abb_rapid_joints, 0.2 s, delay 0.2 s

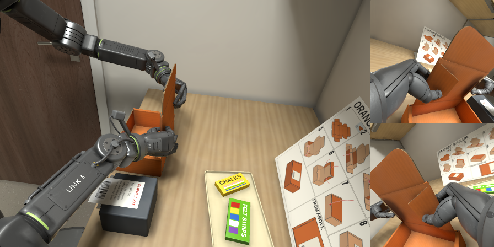R joints 18 36 -57 108 -25 -28 138, 495 -15 993, 32 87 -37, 94 -33 5, 12, tips 12 16 104, 18 40 105, 3 40 104, -10 39 101, -23 69 92. L joints 30 35 -38 70 123 -51 -15, 542 123 991, -28 -88 -37, -95 32 -4, 12, tips 13 -18 104, 17 -42 105, 3 -42 104, -9 -42 101, -23 -46 91. Torso joints 864. Base. Camera 394 -564 1442, 21 77 -60, 97 -21 7
T_ROB_R: MoveAbsJ [18.3,36.1,-56.9,108.3,-25.5,-27.6,138.1], vmax, fine, tool0;
T_ROB_R: g_MoveTo 12.0;
T_ROB_R: Set_thumb [12.4,15.6,104.2];
T_ROB_R: Set_index [18.0,40.2,104.9];
T_ROB_R: Set_middle [2.9,40.1,104.5];
T_ROB_R: Set_ring [-10.1,39.3,101.4];
T_ROB_R: Set_little [-23.3,69.0,91.6];
T_ROB_L: MoveAbsJ [30.1,35.4,-38.2,70.3,122.5,-51.4,-15.0], vmax, fine, tool0;
T_ROB_L: g_MoveTo 11.8;
T_ROB_L: Set_thumb [13.2,-17.7,104.1];
T_ROB_L: Set_index [17.5,-42.4,105.5];
T_ROB_L: Set_middle [3.0,-41.9,104.2];
T_ROB_L: Set_ring [-9.4,-42.1,100.9];
T_ROB_L: Set_little [-22.6,-46.5,90.8];
Set_torso [863.6];
Set_base [0.0,0.0,0.0];

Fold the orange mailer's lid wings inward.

T_ROB_R: MoveAbsJ [16.6,38.3,-57.0,111.7,-23.9,-29.0,138.4], vmax, fine, tool0;
T_ROB_R: g_MoveTo 68.2;
T_ROB_R: Set_thumb [13.1,-9.8,102.9];
T_ROB_R: Set_index [17.5,77.9,103.4];
T_ROB_R: Set_middle [2.9,73.1,105.3];
T_ROB_R: Set_ring [-10.9,72.5,102.6];
T_ROB_R: Set_little [-23.2,85.3,87.7];
T_ROB_L: MoveAbsJ [30.5,38.8,-40.5,71.8,124.6,-51.7,-13.2], vmax, fine, tool0;
T_ROB_L: g_MoveTo 57.7;
T_ROB_L: Set_thumb [12.1,0.3,103.8];
T_ROB_L: Set_index [17.3,-70.1,105.0];
T_ROB_L: Set_middle [4.0,-68.0,105.3];
T_ROB_L: Set_ring [-9.5,-64.4,102.3];
T_ROB_L: Set_little [-24.4,-67.2,92.6];
Set_base [0.1,0.0,0.0];
